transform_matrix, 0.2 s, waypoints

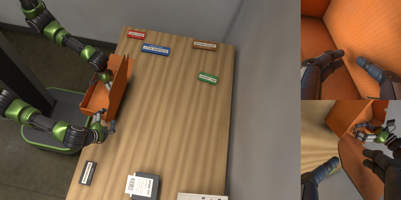R 533 -150 146, 6 85 -53, -70 41 58, 47, tips 0 -32 145, 12 31 147, -12 32 146. L 489 28 27, 43 -43 -80, -56 57 -61, 23, tips 0 19 144, 12 -21 146, -12 -21 147. Base. Camera 783 -508 1200, -7 42 -91, 98 21 2
right matrix: -0.710 -0.701 0.061 0.533 -0.336 0.414 0.846 -0.150 -0.619 0.580 -0.530 0.146; gripper: 0.047; thumb: 0.000 -0.032 0.145; index: 0.012 0.031 0.147; middle: -0.012 0.032 0.146
left matrix: -0.712 -0.558 0.428 0.489 -0.703 0.568 -0.429 0.028 -0.004 -0.605 -0.796 0.027; gripper: 0.023; thumb: 0.000 0.019 0.144; index: 0.012 -0.021 0.146; middle: -0.012 -0.021 0.147
base: 0.000 0.000 0.000

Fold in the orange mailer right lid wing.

right matrix: -0.781 -0.618 0.087 0.492 -0.271 0.461 0.845 -0.148 -0.562 0.637 -0.528 0.146; gripper: 0.046; thumb: 0.000 -0.033 0.145; middle: -0.012 0.031 0.146
left matrix: -0.713 -0.560 0.423 0.487 -0.701 0.570 -0.428 0.029 -0.001 -0.601 -0.799 0.013; gripper: 0.058; thumb: 0.000 0.055 0.147
base: 0.001 0.000 0.000
